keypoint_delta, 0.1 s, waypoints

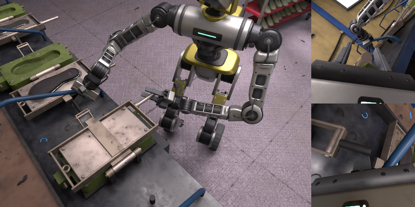R -366 779 640, -63 71 -31, -77 -61 17, 0. L -47 754 694, -92 -38 10, -33 88 35, 58. Camera 876, 0 77 64, 100 0 0

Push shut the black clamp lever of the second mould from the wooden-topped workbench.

R518475483500497498500497498 L520509490488537515512466486
